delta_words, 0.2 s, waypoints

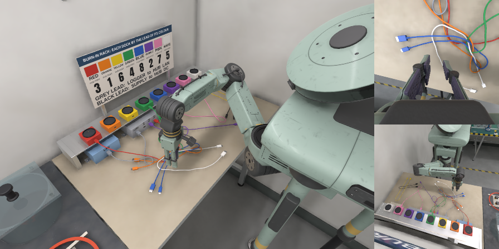R -56 647 515, -1 100 0, 37 0 93, 30. Base. Camera 1582, 0 67 74, 100 1 0

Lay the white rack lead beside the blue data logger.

R right 10 down 4 near 4 tipaway 0 B500500500
